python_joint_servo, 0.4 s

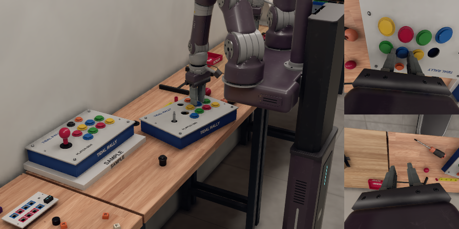R joints 51 1 32 111 0 36 -66, 256 -427 252, 0 0 -100, -26 97 0, 32. L joints -39 28 44 93 0 14 24, 324 -22 77, 0 0 -100, 26 96 0, 32. Torso joints 838. Base. Camera -471 1560 893, 45 -78 -44, -87 -50 -1
right.servo_j([0.883, 0.020, 0.557, 1.934, 0.005, 0.628, -1.146])
right.gripper.move(0.032)
left.servo_j([-0.674, 0.497, 0.769, 1.631, -0.008, 0.243, 0.415])
left.gripper.move(0.032)
torso.move(0.838)
base.move(0.000, 0.000, 0.000)

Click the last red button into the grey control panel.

right.servo_j([0.882, 0.019, 0.558, 1.935, 0.005, 0.627, -1.145])
left.servo_j([-0.666, 0.448, 0.757, 1.662, -0.026, 0.267, 0.434])
